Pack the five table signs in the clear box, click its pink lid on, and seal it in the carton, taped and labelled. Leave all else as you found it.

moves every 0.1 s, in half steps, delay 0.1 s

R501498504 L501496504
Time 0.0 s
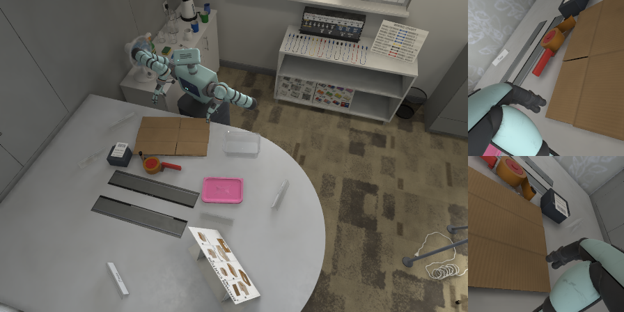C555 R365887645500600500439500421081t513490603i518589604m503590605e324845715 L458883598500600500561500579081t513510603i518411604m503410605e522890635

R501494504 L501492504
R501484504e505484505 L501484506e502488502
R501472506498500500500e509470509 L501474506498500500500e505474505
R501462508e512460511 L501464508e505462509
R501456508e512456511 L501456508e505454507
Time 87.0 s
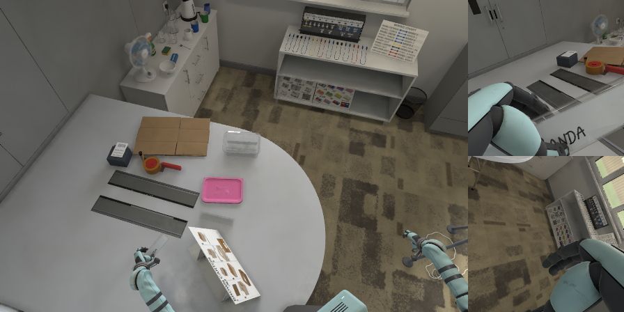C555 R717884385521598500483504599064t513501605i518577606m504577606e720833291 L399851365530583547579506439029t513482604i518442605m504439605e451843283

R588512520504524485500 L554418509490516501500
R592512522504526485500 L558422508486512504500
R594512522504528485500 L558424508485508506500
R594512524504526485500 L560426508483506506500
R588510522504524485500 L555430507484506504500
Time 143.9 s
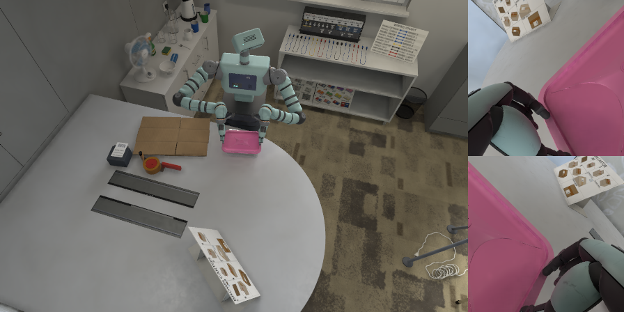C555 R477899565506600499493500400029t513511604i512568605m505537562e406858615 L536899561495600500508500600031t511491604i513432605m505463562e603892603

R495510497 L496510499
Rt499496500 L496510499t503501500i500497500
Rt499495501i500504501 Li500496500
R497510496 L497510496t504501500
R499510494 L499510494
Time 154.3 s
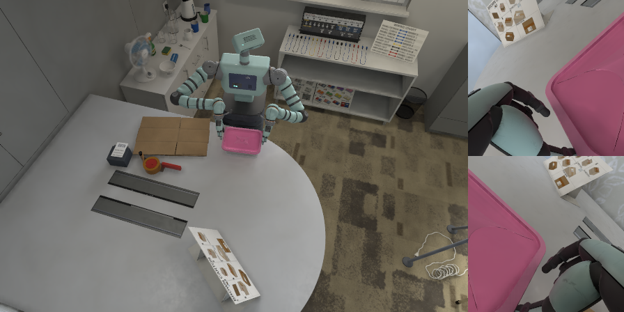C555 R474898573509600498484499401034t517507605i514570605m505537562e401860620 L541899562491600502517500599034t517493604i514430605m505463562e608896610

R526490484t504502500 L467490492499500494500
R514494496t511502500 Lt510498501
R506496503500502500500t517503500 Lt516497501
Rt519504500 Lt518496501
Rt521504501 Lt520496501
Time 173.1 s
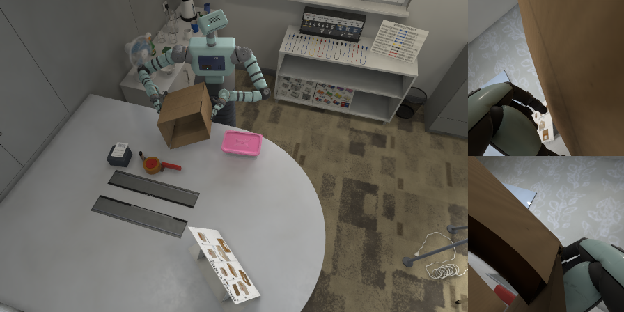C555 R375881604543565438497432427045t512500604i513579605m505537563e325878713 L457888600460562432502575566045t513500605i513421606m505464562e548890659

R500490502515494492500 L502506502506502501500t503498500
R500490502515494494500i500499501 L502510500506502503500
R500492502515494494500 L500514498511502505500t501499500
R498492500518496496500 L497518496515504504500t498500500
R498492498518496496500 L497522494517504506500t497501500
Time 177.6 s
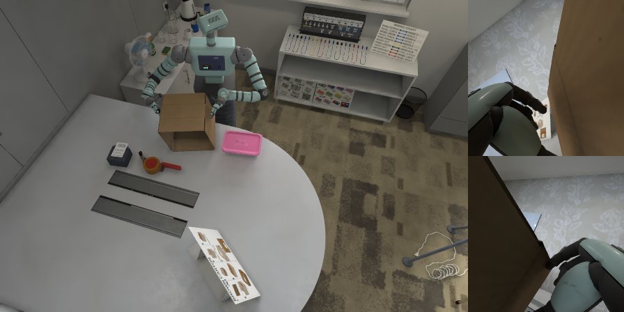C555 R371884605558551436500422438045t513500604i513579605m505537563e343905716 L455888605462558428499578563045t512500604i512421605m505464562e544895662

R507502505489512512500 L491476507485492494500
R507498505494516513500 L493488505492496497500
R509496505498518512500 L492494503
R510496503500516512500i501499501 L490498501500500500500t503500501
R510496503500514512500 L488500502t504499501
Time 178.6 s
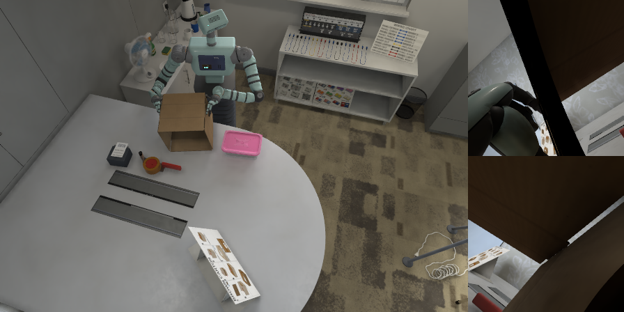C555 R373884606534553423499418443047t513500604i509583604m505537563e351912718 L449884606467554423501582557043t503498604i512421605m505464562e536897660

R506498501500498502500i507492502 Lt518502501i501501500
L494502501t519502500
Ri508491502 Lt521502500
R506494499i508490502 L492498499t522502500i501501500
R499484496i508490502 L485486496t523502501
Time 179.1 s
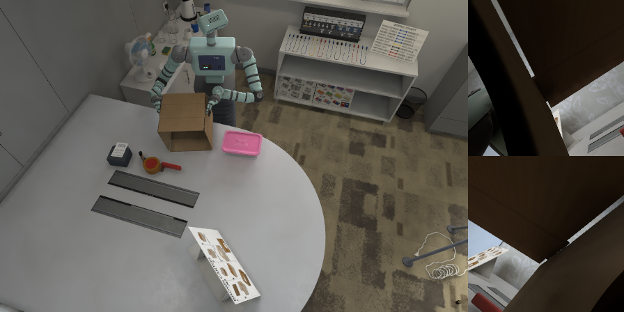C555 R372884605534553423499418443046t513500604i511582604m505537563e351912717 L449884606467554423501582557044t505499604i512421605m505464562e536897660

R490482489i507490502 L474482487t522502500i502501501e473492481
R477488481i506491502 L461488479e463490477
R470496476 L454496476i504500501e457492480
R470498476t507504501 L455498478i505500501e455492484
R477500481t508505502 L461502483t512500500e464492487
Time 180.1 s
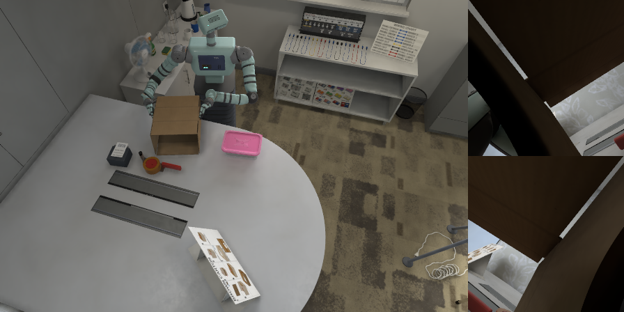C555 R361884599534553423500418443045t508501605i514580606m505537563e342903713 L438884599467553422499582557044t514498605i511420605m505464562e525895655

Rt513502500i503491501 Lt499497500i502506501
R520506497501498506500t513501500 L502502500501502506500t501500500i503505501
R538506497501498520500t513501500i502490500 L520506499500502516500t501501500i503504501m500500499
R554506497500498530500t514500500 L536510499501502524500
R558510498500498532500t514499500i502492500 L540512499500502528500i503503501m500500501
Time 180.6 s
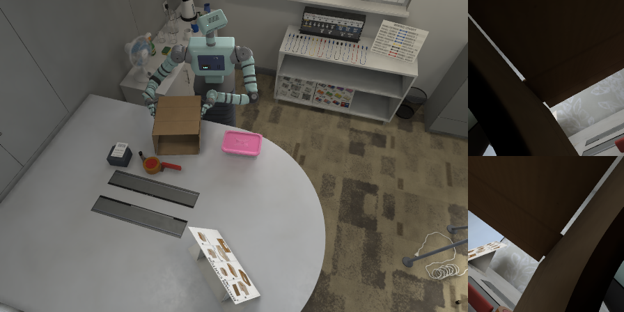C555 R365885599526557422511418443042t511503604i514577605m505537563e343905712 L442885599461549422489582557043t511497605i509419604m505463559e529898658

R558512498502498532500 L540514499500502528500t501501500e535514523
R556516498502498532500t514498500i502494501 L538518499500504528500e536512525
R554520499500500532500i502495501 L538520501500504528500t501502500m500500501e534516530
R554524499500500532500t514497500 L541522503500502526500e533516532
R554528499500498532500i502496501 L538526501500502526500m500500501e531516534
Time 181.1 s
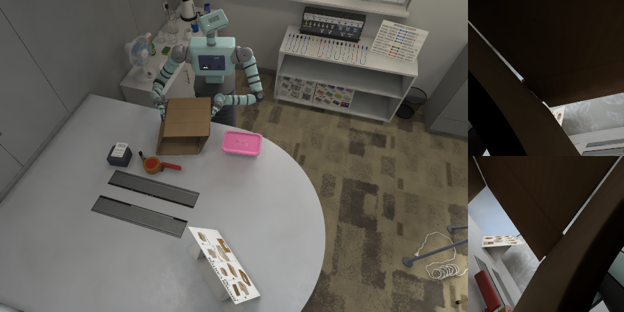C555 R377888598508563422534425443041t511502605i514575605m505537563e349909709 L453889599450538422469576557045t512498605i509417604m505464560e538902665

R552530499502498532500i501498501 L536526499500502526500t501500500e527514535
R548532499502500532500t513496499 L536530499500502526500t501501500i504506502m500500502e523514533
R546532500500500530500i501500500 L534532501500502526500i505507502e519518538
R530524500500500518500i500501500 L520520501500502518500i505508502e510514527
Rt513497499 Li506509502e503504508
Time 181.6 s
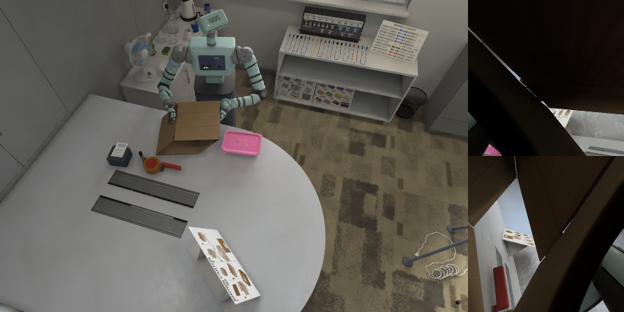C555 R388894598488562422556440443042t512500604i513574606m505537563e357914706 L464897599442523422450566557045t513499605i510419604m505464562e545908677

Ri500503500 Li506507502
R498498502500500500500i501504500 L498498502500500500500i506507502
Li506508502
R502500500t512497500i501503499 L498496500i505507501
Ri500503499
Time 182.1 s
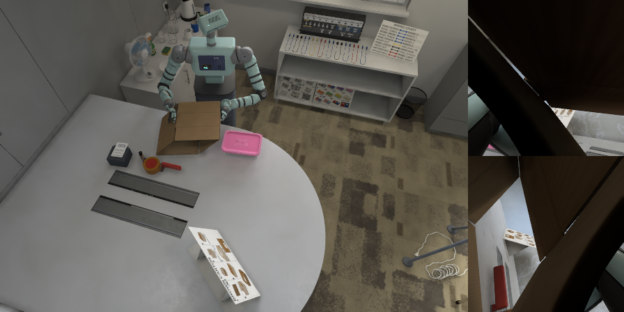C555 R388894598487561422557440444045t514500604i514577606m505537563e357914705 L465897599442522421449565556044t513500605i513422606m505464563e544908677

Rt511498500
hold
R506508503t511499499 L496500503500504500500
R510518503504500497500 L496502503500506500500i502504501e501502504
R512518500t512499500i500501500 L494502501498506500500e499504506
Rt513498500i501499500 L494498501i503504501
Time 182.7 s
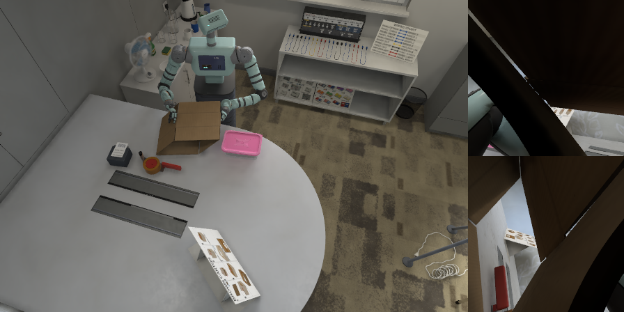C555 R389895598487562422558441443045t511501604i512580605m505537563e357914705 L465898599441522422449565557044t513500605i513422605m505464563e545908678

R506512499i503499500
Rt515498500i504498500
Ri504498501
R492502499502500488500i504497501 L482486498501502490500i505503501
R471488498502500471500t515498500i505497502 L464470499501502478500
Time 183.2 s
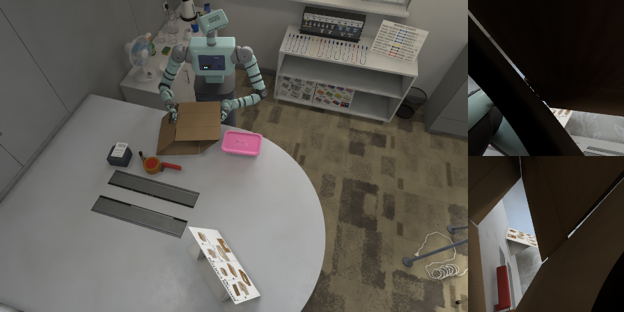C555 R388895599488563423556440443044t509502604i511581604m505537563e357914705 L464897599441523422451566557045t513500605i512421605m505464563e544909678

R457478498501498462500i504496501 L452462501500504470500i505505501
R449476499499500460500 L448462501499504466500e479474452
R448476501499500460500i499500500 L446464503499502466500i503504500e473474451
R448478503501500460500i498501500 L446470503501502466500e468476456
R448482503501500460500t506497499i498501500 L446472503502502467500i502502500e462476457
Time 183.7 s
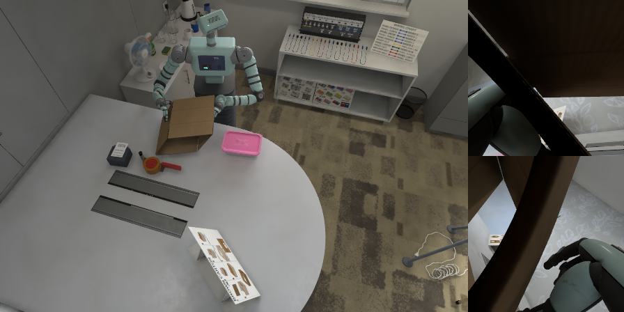C555 R376888598512563423532425442042t516503605i514578606m505537563e348909709 L451889598451540423473577557044t513500605i514423605m505464563e537903666

R448484501499500460500 L444476504500502468500
R448488501501500462500t506496499e476482515 L442482504499504466500i502503501
R450494501501500462500e478480515 L442486502502504467500i502503501
R458484500503502465500e477478507 L450476501506502473500
R469464498509502475500 L464458501511502480500
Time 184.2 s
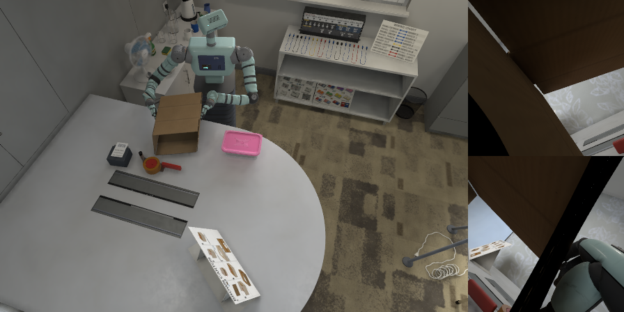C555 R362885598532557424505419441045t512499604i512578606m505537563e340901713 L437884598464553423495581558045t512500605i512421605m505464563e524898657

R487446496518502485500 L480446499519504489500
R503436492529500494500t509501500i501502500 L493438495530504496500t502500500e466468474
R509436491536500497500t509502500 L499440494536504499500t503500500e460466475
R509440491538502499500t509503500i502503499 L499444494538504499500e458464475
R507446489538502499500t509503500 L497450492538502499500e465448466
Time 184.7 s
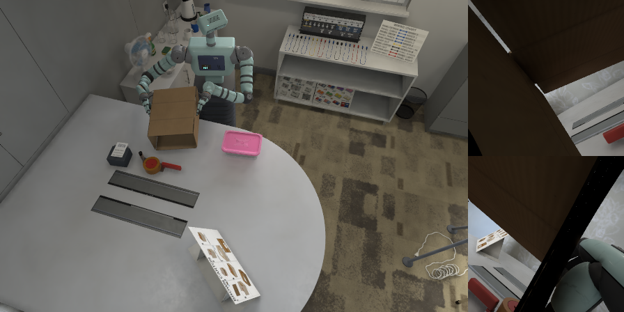C555 R359872596535572440501435424046t511499604i512577606m505537563e332890706 L435871596466572439499565576045t511500604i512422605m505464563e516892652

R505450489536500497500t508503501i502503500 L495454493536502501500t504500500i504503501e477436463
R505456489536500497500t508504500 L495460493536504501500e485428464
R507460491538502499500 L497464492538504501500t505500500e487428467
R509466491538502499500t508504501 L499470492538502501500i505503501e481440476
R509472491536502499500i503501500 L497476494538502501500e485440480
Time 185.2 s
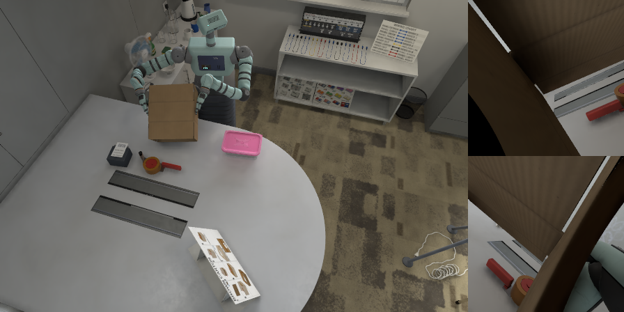C555 R359862593535589472500470405045t510501604i512579605m505537563e326863691 L435861593466589471499531595045t512500604i512421605m505464563e509873642

R507478491536502499500t508504501 L497482494538502501500e488442484
R507484491536502499500 L497488492538502501500t505500501i505504501e482450488
R507492491536502499500 L497494494539504503500
R507498491536502499500t508504500 L495502497539504503500
R507504493536500501500 L495508497539502503500t504500500e489458493
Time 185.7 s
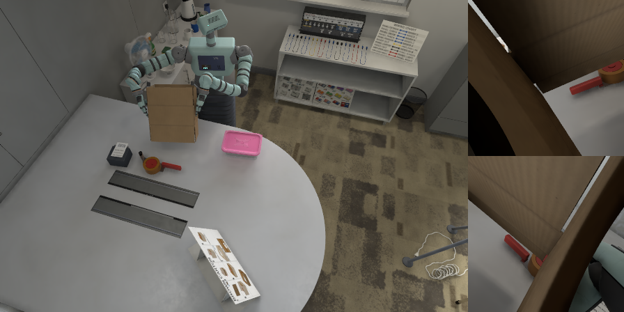C555 R359861591535594505500505400044t509502604i513580605m505537563e331851677 L435860591466594504499495600045t513500605i512421605m505464563e505861639

R507510493536500501500i502499500 L497512496539502503500e491460495
R509516495536502499500t508504501 L499518496539502503500e482472498
R510522497536502499500i503498500 L498524498539502503500t503500499i505504500e484472500
R508512497536502501500 L496512501537502503500e476462499
R508486497534502501500i503498501 L496486501535502503500t502500499e466452505
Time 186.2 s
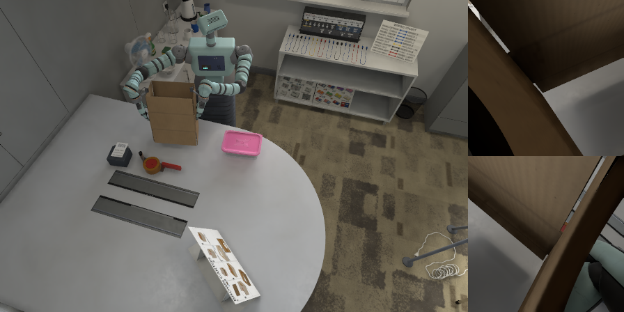C555 R359866590535587535501537407044t509502604i513580605m505537563e339846667 L435865590466588534499463593045t514500604i513421605m505464563e504853638

R508454499528502500500 L497454505531502504500i505505501
R508422501524502501500i502497501 L497422506527502502500
R508420503518502502500 L497424508519502504500
R509454507 L497458510i504506502
R511484509502502502500 L497486510503502504500t501500501
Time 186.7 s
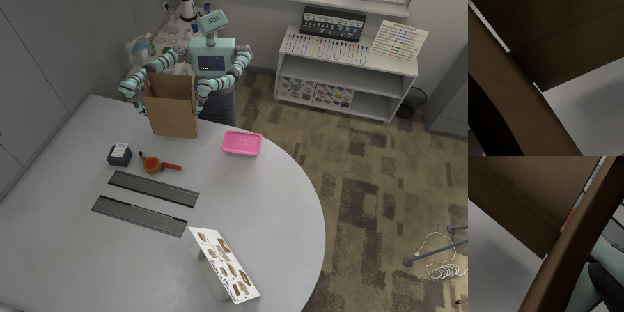C555 R359852589535577554500557418043t509502604i513580605m505537563e359829653 L435852589466577554499443582045t514500604i513421605m505464563e491833641

hold
R506496503 Lt501499500
Ri503496501
hold
L499494510t502499500
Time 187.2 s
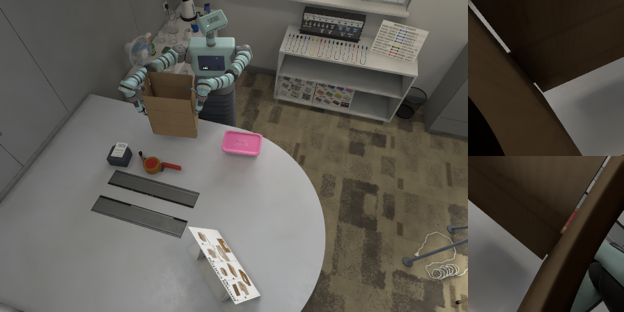C555 R359852589534577554499558419043t509502604i512579605m505537563e359829652 L435851589466577554499442582044t513499604i512421605m505464563e491832641

Li505506501
R509494509 Lt503498501
L497496508
R507496505
Ri502496501 Lt503498500
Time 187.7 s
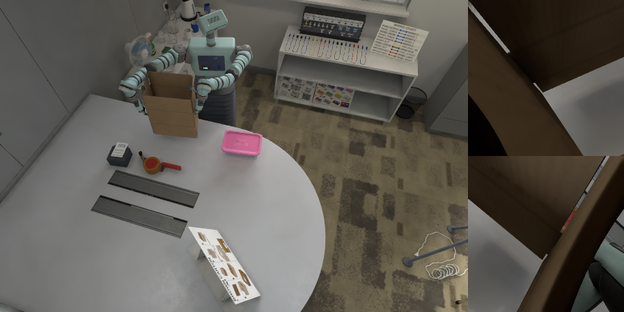C555 R359852590534577554499558418043t509502604i513579605m505537563e359829653 L435851589466577554499442582044t513499604i512421605m505464563e491832641

hold
Ri502496501
Lt503498500i505507501
hold
B500501500
R507496505 B501502499
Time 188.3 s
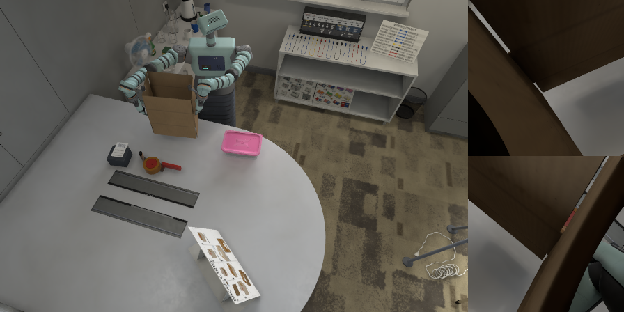C555 R359852589534577554499558418043t509502604i513579606m505537563e359829653 L435851589466577554499442582044t514499604i512421605m505464563e491832641

Ri502496500 B502503499
Rt507503500 B502505499
Ri502496500 Lt503497501 B502507499
B503507499
L501494510 B504508499
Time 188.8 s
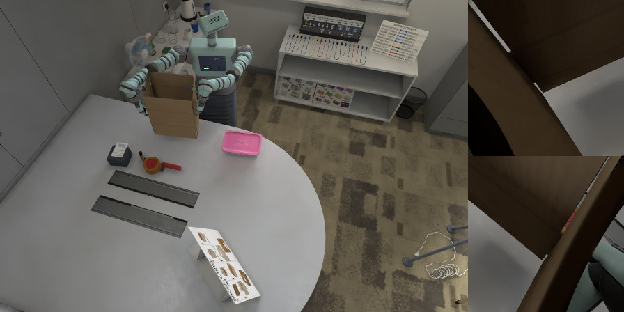C555 R361852588534577554499558419043t509502604i512579605m505537563e362828652 L437851588466577554500442581044t513499604i513421605m505464563e493832640

B504509499
Rt507504501 Lt503497500 B504509498
B504509498
B503509498
Ri502496502 B503509498
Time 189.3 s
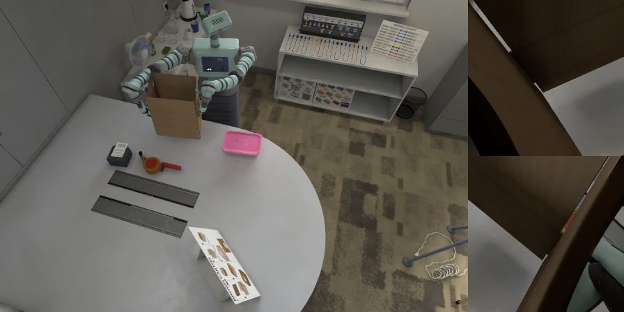C555 R365852587535577554499558419043t509502604i512578605m505537563e367828650 L442851586467577555500442581043t514499604i513421605m505464563e498832637

Ri503496502 B504508499
Rt507504501i503496501 B503507499
Lt503498500 B502506499
Ri503497500 B502505499
B502504499
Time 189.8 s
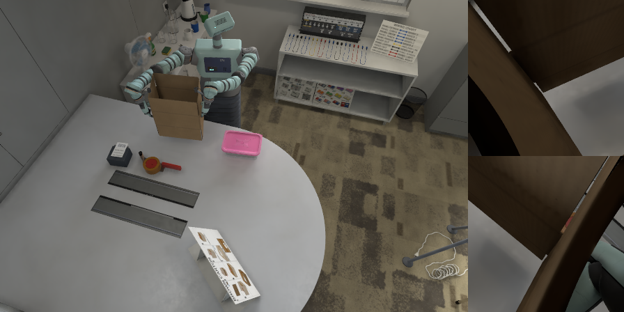C555 R369852585535577554498558419043t510502604i513578606m505537563e370828648 L445851584467577555500442582043t514498604i513421605m505464563e502832635

hold
hold
B500501500
Rt507504500 B501503500
Ri503497501 Li504507500 B502504499
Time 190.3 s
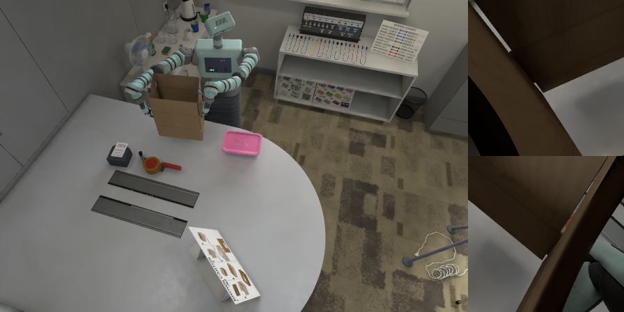C555 R369852585535577554498558419043t510502604i513578605m505537563e371828648 L445851584467577555500442582043t514499604i513421605m505464563e503832635

B502505499
B502506499
Li504507501 B503507499
B504508499
B504509498
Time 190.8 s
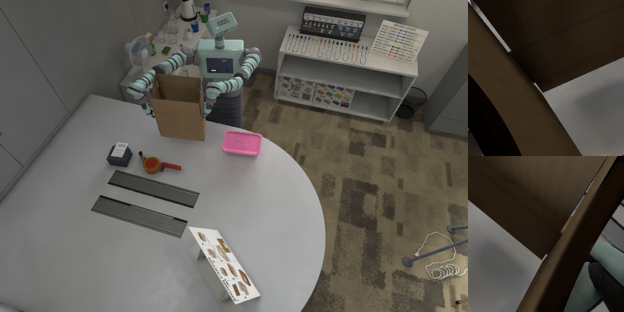C555 R372852584535577553498558418043t510502604i513578606m505537563e374829647 L449851582467577555501442582043t514499604i513422605m505464563e506832633

Li504507502 B504509498
Ri502498500 Lt502497501 B504509499
B503509499
Li504506501 B503509498
B504508498
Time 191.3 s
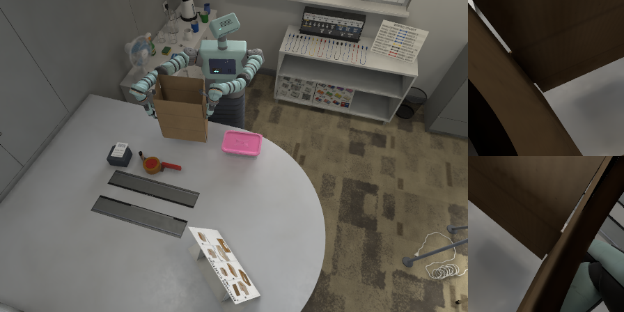C555 R376852582536577553497558419043t510502604i513579605m505537563e379828645 L453851580467577555501442582043t514498605i513422606m505464563e510832630

Rt507503501 Lt503498500 B503507499
B502506499
B502505499
B502503499
Lt503499500 B501502500
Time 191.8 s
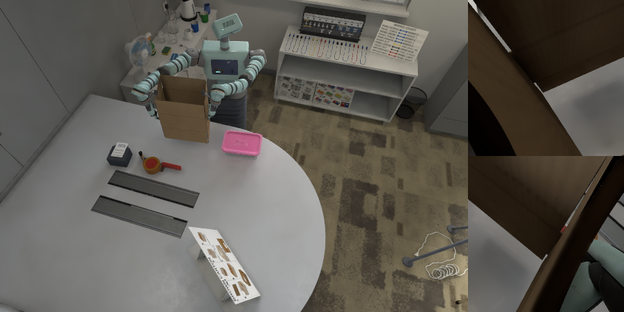C555 R379852581536577553497558419043t510502604i513579605m505537563e382828644 L455851579468577555502442582043t513498604i513422606m505464563e513832629

hold
B500501500
B501502499
Ri502497501 B502504499
Lt503499500 B502505499
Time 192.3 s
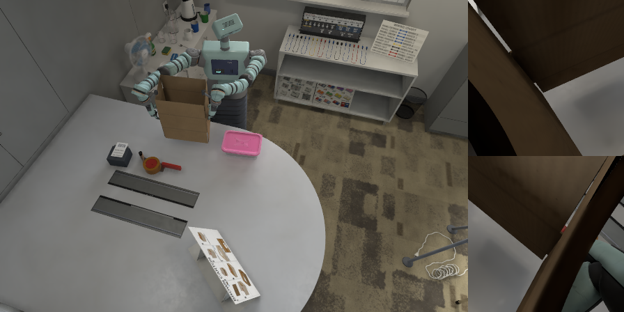C555 R379852581536577553497558419043t510502604i513579605m505537563e383828643 L456851579468577555502442582043t513498604i513422606m505464563e514832628

B503506499
B503508499
Rt507502500 B503508498
B504508498
B504509499
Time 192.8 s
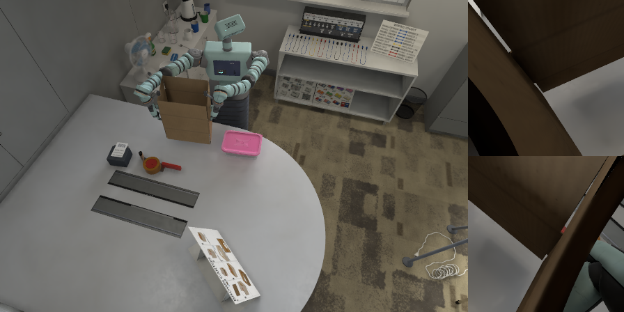C555 R383852579536577553496558418043t509502604i513578606m505537563e386829642 L459851576468577555502442582043t514499604i513422606m505464563e517832626

Ri502498500 Li504505500 B504510499
Rt507503501 B504509498
B503508498
Li504505501 B503508499
Ri503499501 B503507499
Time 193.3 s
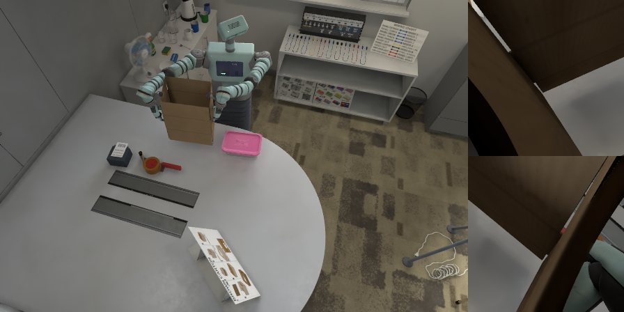C555 R387852577536577553496558419043t509502604i513578605m505537563e391828640 L463851574468577556503442581043t514499604i513422605m505464563e522832623

B503506499
B502505499
B501504499
Li504505502
hold
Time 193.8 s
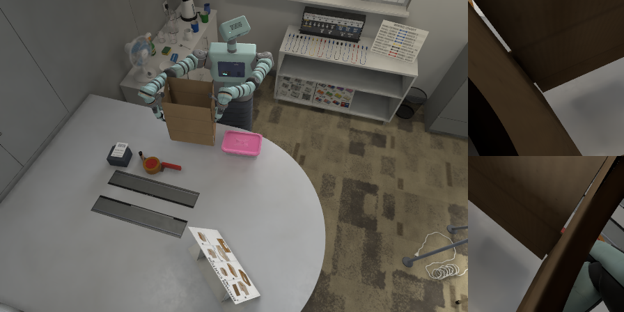C555 R389852576537577553495558419042t510502604i513578606m505537563e393829639 L465851573468577556503442581043t513498604i513421605m505464563e524832622

B501501500
B501502500
B501504499
Rt507502501i502499500 B502506499
Rt507502500 Li504506500 B503507499
